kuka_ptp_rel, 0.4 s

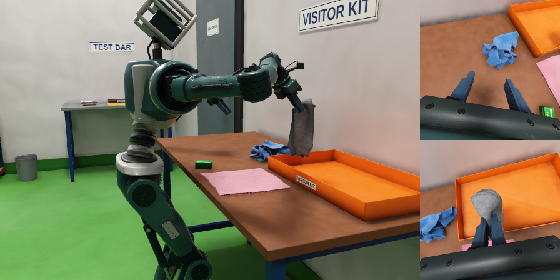R joints 97 63 -81 120 -112 79 57, 507 -257 288, 62 1 -79, 1 -100 -1, 8. L joints 67 88 -66 132 -100 50 14, 428 269 218, 57 -36 -74, -54 -84 0, 59. Torso joints 414. Base. Camera -229 -1385 434, 31 93 -20, 95 -32 -1

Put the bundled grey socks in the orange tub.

R: PTP_REL {A1 -2.84, A2 8.39, A3 1.79, A4 -10.08, A5 3.83, A6 -7.64, A7 -17.61}
R: GRIP(5.2)
